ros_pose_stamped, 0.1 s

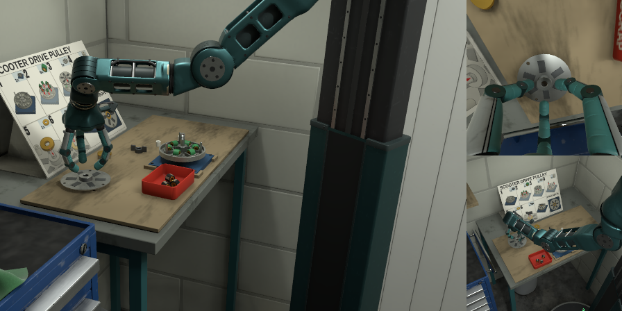R 445 -380 67, 0 -1 -100, 32 95 -1, 42, tips 0 -29 152, 26 15 153, -25 15 153. Base. Camera 1057 730 594, -66 -66 -37, -72 69 6
pose: {position: {x: 0.4452, y: -0.3805, z: 0.0665}, orientation: {x: 0.164, y: 0.986, z: -0.004, w: 0.001}}
gripper: {position: 0.0415}
thumb: {thumb_x: 0.0000, thumb_y: -0.0286, thumb_z: 0.1520}
index: {index_x: 0.0255, index_y: 0.0147, index_z: 0.1527}
middle: {middle_x: -0.0252, middle_y: 0.0146, middle_z: 0.1528}
base: {forward: 0.0000, left: 0.0000, turn_left: 0.000}

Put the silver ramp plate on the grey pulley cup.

pose: {position: {x: 0.4461, y: -0.3811, z: 0.0504}, orientation: {x: 0.164, y: 0.987, z: -0.004, w: 0.001}}
gripper: {position: 0.0413}
thumb: {thumb_x: 0.0000, thumb_y: -0.0287, thumb_z: 0.1520}
index: {index_x: 0.0257, index_y: 0.0147, index_z: 0.1526}
middle: {middle_x: -0.0256, middle_y: 0.0152, middle_z: 0.1526}
